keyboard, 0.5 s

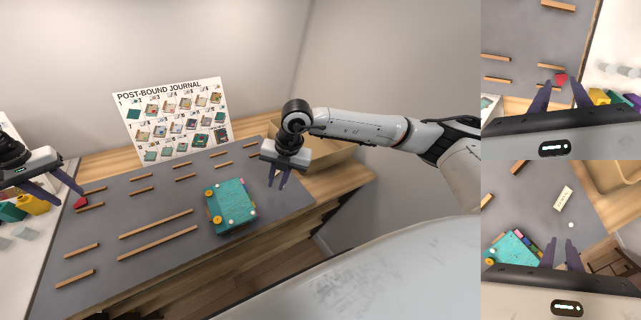R 120 450 311, -1 100 0, 93 1 -36, 24. L -551 452 268, 0 100 0, -75 0 -67, 49. Base. Camera 526, 0 73 69, 100 0 0

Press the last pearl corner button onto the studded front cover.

R> d34 f2 w27
